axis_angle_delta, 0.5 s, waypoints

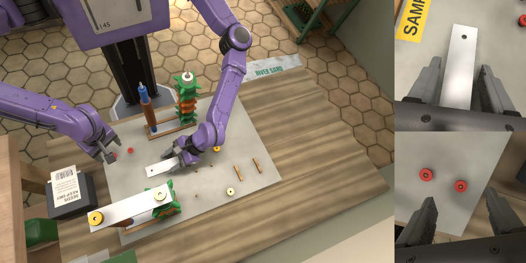R 466 -200 86, 0 0 -100, 45 -90 0, 65. L 575 -34 34, -4 -71 -71, -100 6 0, 51. Base. Camera 785 -66 786, -34 22 -91, 42 91 6

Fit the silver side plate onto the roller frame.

right position: 0.0 0.0 0.0
left position: 0.0 0.0 -0.2; rotation: -0.43 -0.06 0.90 0.8; gripper: 0.0
base: 0.0 0.0 0.0
